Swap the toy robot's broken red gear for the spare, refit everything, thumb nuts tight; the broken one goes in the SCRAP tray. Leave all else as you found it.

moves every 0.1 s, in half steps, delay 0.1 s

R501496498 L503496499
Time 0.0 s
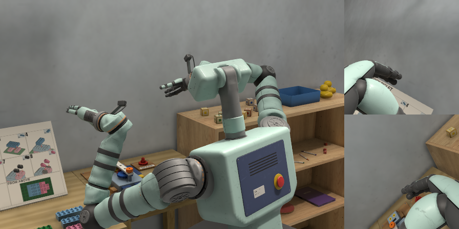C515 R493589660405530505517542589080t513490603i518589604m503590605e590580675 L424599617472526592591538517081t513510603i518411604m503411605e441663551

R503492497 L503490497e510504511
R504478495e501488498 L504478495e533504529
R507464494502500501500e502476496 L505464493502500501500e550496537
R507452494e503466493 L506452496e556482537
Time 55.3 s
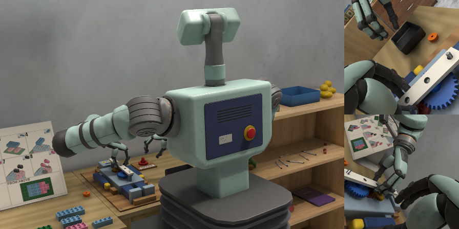C515 R479655669460591510412458522035t513516605i520563606m506564605e587638680 L447667666500600500414500449020t513477604i520444605m506445605e415614585

Lt502481493i499507497m499508496
hold
Lt501482494i499509498m500510497
hold
L503486499
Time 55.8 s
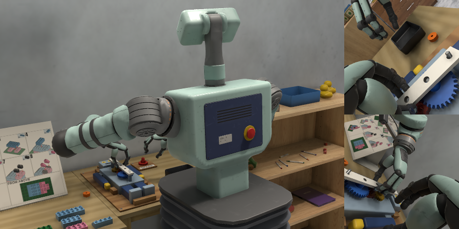C515 R479655669460591510412458522035t513516605i520563606m506564605e587638680 L446667666500600500414500449017t513475604i520445605m505445605e415614585

L503476499
L501470498
L499464497501498498500
L494448489504492495500
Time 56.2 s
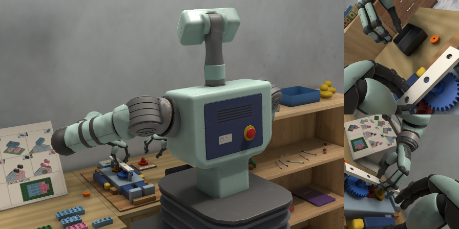C515 R479655669460591510412458522035t513516605i520563606m506564605e587638680 L446662666500600500414500448017t513475604i520446605m506446605e414611584

L486436477510484491500
L472448453514478487500
R496496494t500504500i500496500m500497500 L460468437516474483500
R476496485499500493500i500498500m500499500 L454482430518474484500
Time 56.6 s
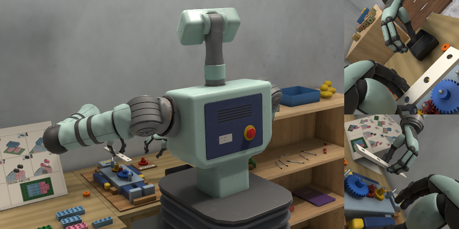C515 R479655669459591510412458522035t513516605i520563606m506564605e587638680 L442651659507599509422511438017t513475604i520446605m506446605e408608568

R451498477497500486500t501511498i500495499m500496499 L456490431517474486500
R428500469495500476500t500501500i500499500m500499500e388486508 L456494431515474485500
R414500463492500468500t500507498i500495499m500496499 L454496430516474483500
R408506461492500464500t499497500i500499500m500499500 L452496429515474485500
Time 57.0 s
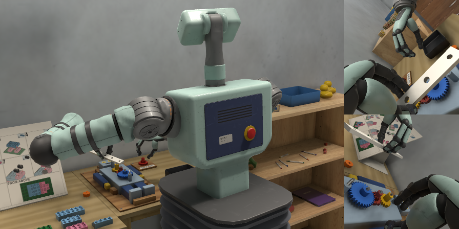C515 R466656664472596507407472523025t513522604i520559605m506561605e564635681 L432649645516596524439528426017t513475604i520446605m506446605e409608543

R416516462493500466500m500498500 L455494428514476487500
R450534474495500476500 L464494441511482490500
R483550488496500485500t500498501 L477494457508488492500e516494457
R498544499497500492500 L492494479e509498480
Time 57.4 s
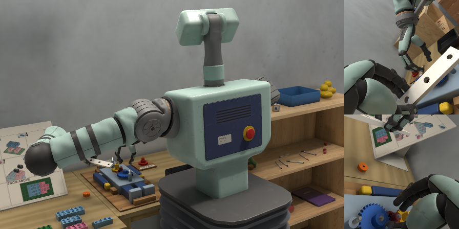C515 R452663657495600502403495524025t512520604i520558605m506559605e546632676 L422648631520591536454541421017t513475604i520446605m506446605e413606527

R504528502t500501500i500498500m500498500 Le502500496
R504514502t500505500i500496500m500496500
R502504501m500496500
Rt500505500i500496500m500496500
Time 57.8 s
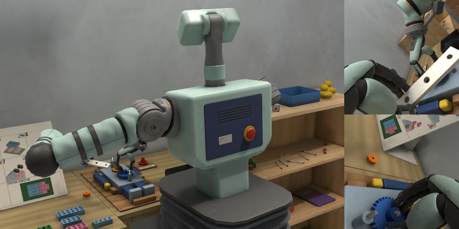C515 R452669657497600501403497524021t513522604i520556605m506556605e546633675 L421648630520591537456542421017t513475604i520446605m506446605e414606527

Rt500504500i500496500m500495500
Rt500499500i500496500
Ri500495500m500495500
Rt501505499i500499500m500499500
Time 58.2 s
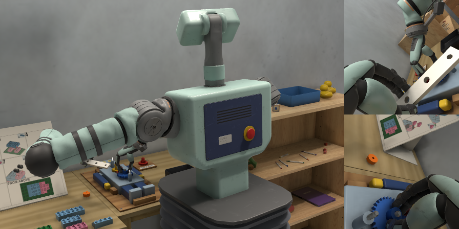C515 R452669657497600501403497524016t512524605i520552605m506552605e546633675 L421648630520591537456542421017t513475604i520446605m506446605e414606527

Rt501513497i499496498m499496498
R504496500t502520494i499493497m499493496
R504482500t502520493i498491496m499491495
R503466499t502519493i498489496m500491496
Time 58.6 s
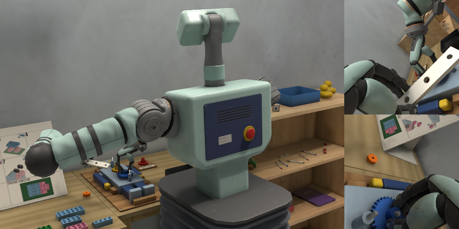C515 R452668657497600501403497524012t513527604i520552605m505550605e546633675 L421648630520591537456542421017t513475604i520446605m506446605e414606527

R506444502502502505500
R509434508504502511500
R524452530509504519500
R540480550512506527500
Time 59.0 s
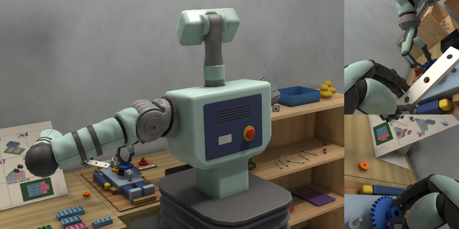C515 R453657659491600503404491525011t513527604i519552605m505550605e550631679 L421648630521591537456542421017t513475604i520446605m506446605e414606527

R549502563513508530500
R553518569512508529500
R555526576506510518500e587508516
R554530578497510501500
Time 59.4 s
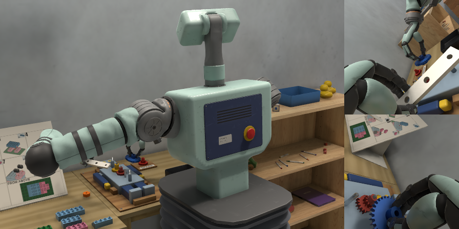C515 R463659673472595513409469529011t513527604i519552605m506550605e569635682 L421648630520591537456542421017t513475604i520446605m506446605e414606527

R545534572491510485500
R538540564487510475500
R529546549486508472500
R521552533486506472500
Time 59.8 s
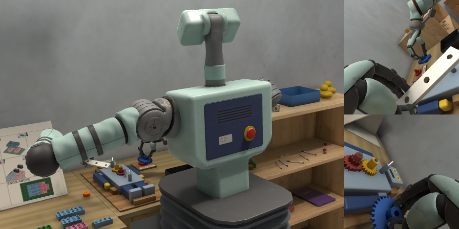C515 R473668688484598507409483538011t513527604i519552605m506550605e574631686 L421648630520591537456542421017t513475604i520446605m506446605e414606527

R512546518490504478500
R505538504496502489500
R502528501
R503520499
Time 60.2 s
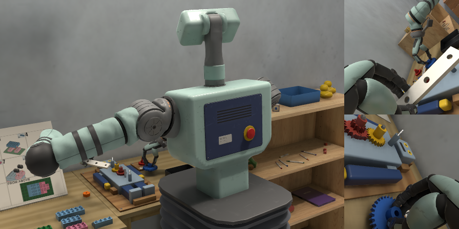C515 R475678691497600501409497541011t513527604i519552605m506550605e572631686 L421648630520591537456542421017t513475604i520446605m506446605e414606526

R503510499500500500500
hold
hold
hold
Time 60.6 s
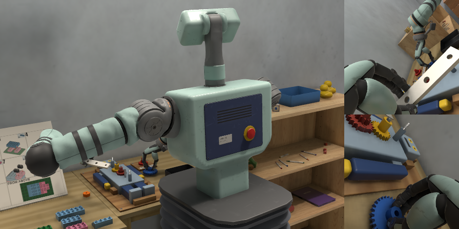C515 R475680691497600501409497541011t513527604i519552605m506550605e572632685 L421648630520591537456542421017t513475604i520446605m506446605e414606527

R503496499500502500500t500510497i500494498m500496498
Rt500499500i500499500m500499500
R503496499500502500500i500501500m500501500
R503496499500502500500t500499500i499502500m500502500
R503494499t500499500i499503500m500503500
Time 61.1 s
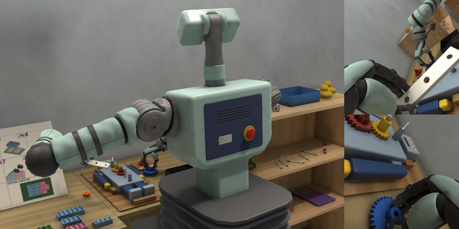C515 R475680691497600501409497542015t512525604i520553605m506551605e571632685 L421648630520591537456542421017t513475604i520446605m506446605e414606527

R503490499t500501500i499500500m500500499
R503476499t500498500i500502500m500502500
R503462499501500503500m500503500
R495450491504500511500i501502500
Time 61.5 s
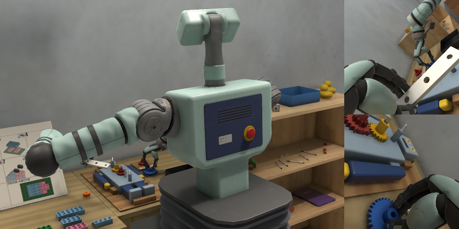C515 R475677691497600501409497542017t512524604i519555605m506553605e572631686 L421648630520591537456542421017t513475604i520446605m506446605e414606527

R485442480509500519500
R475448467512500527500m500501500
R464460456515500530500
R451464446514500528500e471530472
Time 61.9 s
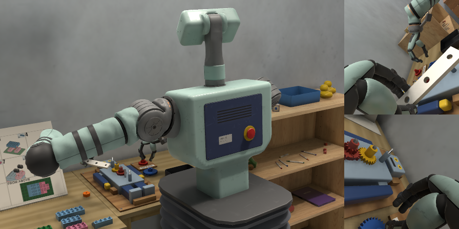C515 R470666686482598509411479541021t512523604i520556605m506556605e571634683 L421648630520591537456542421017t513475604i520446605m506446605e414606526

R442466438509498519500
R436468436502498501500 Lt502482494m499510495
R434474437492498483500
R439490445487498475500
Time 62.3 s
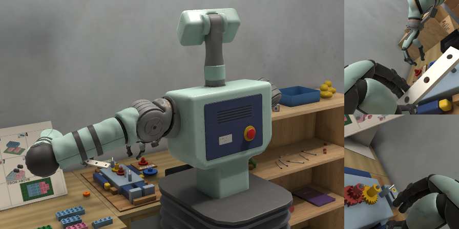C515 R455660673475596513413472540021t512523604i520556605m506556605e555636678 L421648630520591537456542421017t513475604i520446605m505446605e414606527

R451508457486500472500
R474524474489500476500
R493536491492500483500
R503534499
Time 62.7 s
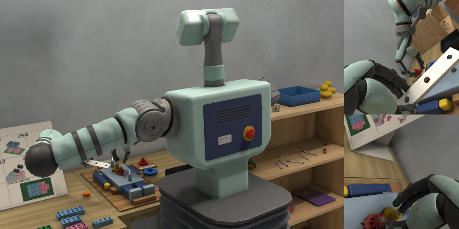C515 R447664665494600503409493541021t512523604i520556605m506556605e542633673 L421648630520591537456542421017t513475604i520446605m505446605e414606527

R504522502t500503500i500498500m500498500
R504512500t500505500i500495500m500496500
R503504499
R503500499t500505500i500495500m500496500
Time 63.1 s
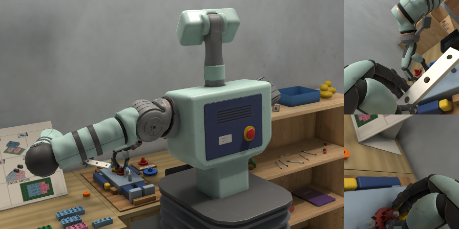C515 R447669666495600502409495541015t512525604i520553605m506554605e543634672 L421648630520591537456542421017t513475604i520446605m505446605e414606527

Rt500504500i500495500m500496500
Rt500499500i500495500m500496500
Ri500495500m500496500
Rt501505498i500498499m500499499
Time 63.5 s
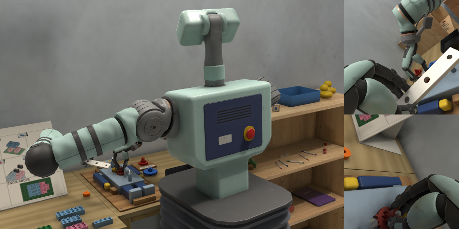C515 R447669665495600502409494541010t512527605i520549606m506550605e543634672 L421648630520591537456542421017t513475604i520446605m505446605e414606527

Rt501512497i499496498m499497498
R503494499t501514496i498495497m499497498
R503480499t501512497e494486508
R504460502i499494498m500496499e494482513
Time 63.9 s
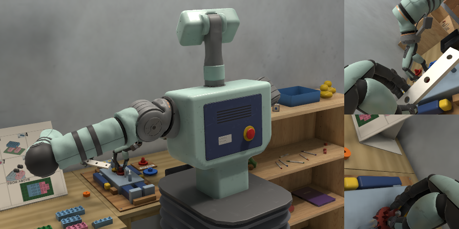C515 R447668665495600502409495541006t512529604i520548605m505549604e542633673 L421648630520591537456542421017t513475604i520446605m505446605e414606527

R512442503502500505500t502512496i499493498m500495498
R524432504505504513500
R550450511510508522500i498492497
R574480515513510530500t502513495m500494497
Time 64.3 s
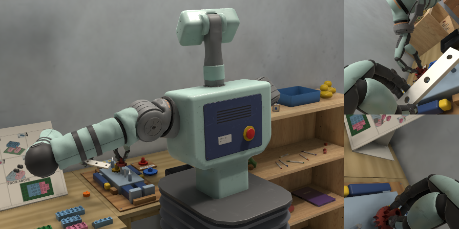C515 R450656666488599506411487543006t512530604i520548605m505549605e549633676 L421648630521591537456542421017t513475604i520446605m505446605e414606527

R586498517514510534500t502514495i498491497 Lt501482494m500509497
R591508517514512532500i498492497
R599512518510514528500e619532492
R604514521504516521500e621520491
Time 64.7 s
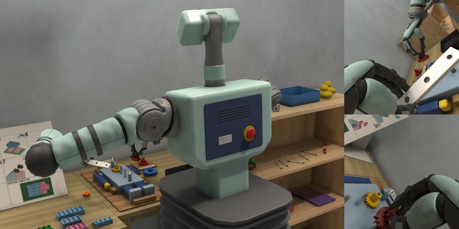C515 R468656671466592518421462547006t512530604i520548605m505549604e574643676 L421648630520591537456542421017t513475604i520446605m506446605e414606527

R607516524498516506500e609508490
R606516528489516491500e592498494
R595518528483516480500e567488501
R584520523482514471500e545484506
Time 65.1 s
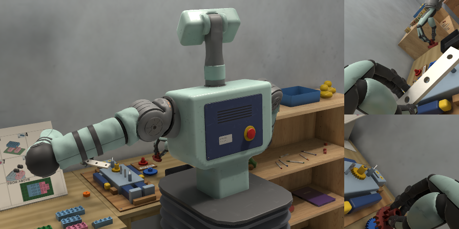C515 R491659676467593518428463558006t512530604i520548605m505549604e594642674 L421648630520591537456542421017t513475604i520446605m506446605e414606527

R572526520484512467500e532484507
R564532519483512469500e524486506
R553530514485510474500
R539522510491506481500
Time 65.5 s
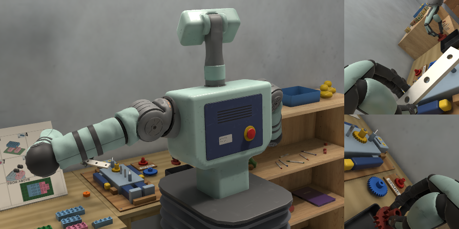C515 R506666679489599507428487568006t512530604i520548605m505549604e600639675 L421648630520591537456542421017t513475604i520446605m506446605e414606527

R522510505496502489500
R508502501
hold
hold
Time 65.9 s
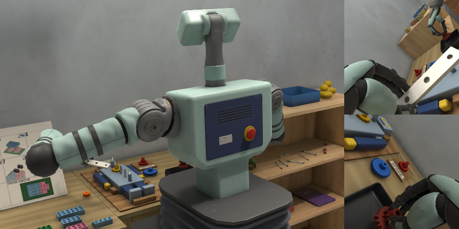C515 R510668680496600504428494569006t512530604i520548605m505549604e602638676 L421648630520591537456542421017t513475604i520446605m506446605e414606527

hold
hold
R501498498
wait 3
R503516499
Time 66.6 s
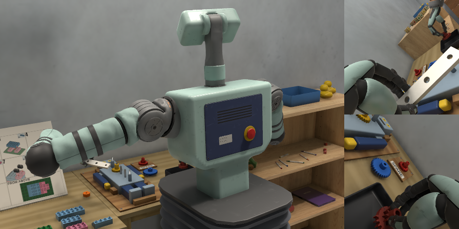C515 R510669680496600504428494569006t512530604i520548605m505549604e601639676 L421648630520591537456542421017t513475604i520446605m506446605e414606527

R503536499
R503540499
R503534499
R503526499t501514495
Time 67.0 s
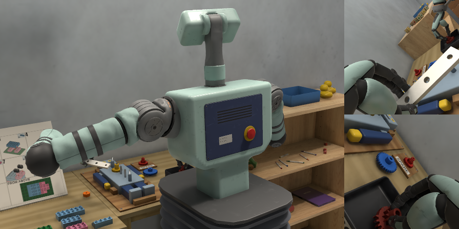C515 R510677680496600504428494569006t512530604i520548605m505549604e603641673 L421648630520591537456542421017t513475604i520446605m506446605e414606527

R503518499
R502510501
hold
hold
